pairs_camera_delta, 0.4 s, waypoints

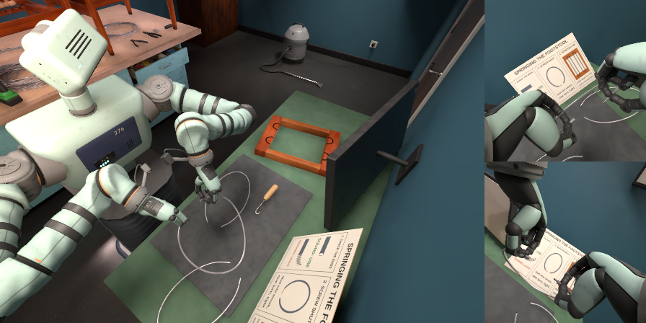R -153 157 601, 42 57 71, 77 19 -61, 0, tips 14 32 90, 16 42 91, 5 38 52. L -107 108 645, -30 72 62, -80 -55 24, 0, tips 15 -32 90, 16 -42 91, 6 -38 52. Base. Camera 834, 1 -65 -76

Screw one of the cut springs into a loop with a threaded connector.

R: position x=+0 y=+0 z=+1 rotation rx=+0.0 ry=-0.2 rz=-0.2 grip=+1 thumb thumb_x=+2 thumb_y=+11 thumb_z=-7 index index_x=+1 index_y=-8 index_z=-5 middle middle_x=+0 middle_y=+0 middle_z=+0 | L: position x=+0 y=+1 z=+1 rotation rx=-0.2 ry=-0.3 rz=-0.1 thumb thumb_x=+1 thumb_y=-11 thumb_z=-6 index index_x=+2 index_y=+10 index_z=-7 middle middle_x=+0 middle_y=+0 middle_z=+0 | base forward=+0 left=+0 turn_left=+0.0
